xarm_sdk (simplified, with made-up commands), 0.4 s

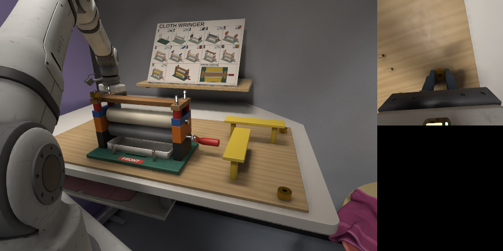R 512 477 30, -1 -1 -100, -7 100 -1, 25. Camera 41 -282 299, 73 58 -36, 62 -79 -2
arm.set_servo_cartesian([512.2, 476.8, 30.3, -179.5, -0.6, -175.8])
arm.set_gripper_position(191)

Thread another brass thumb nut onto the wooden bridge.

arm.set_servo_cartesian([512.4, 476.9, 78.0, -179.5, -0.5, -175.8])
arm.set_gripper_position(107)
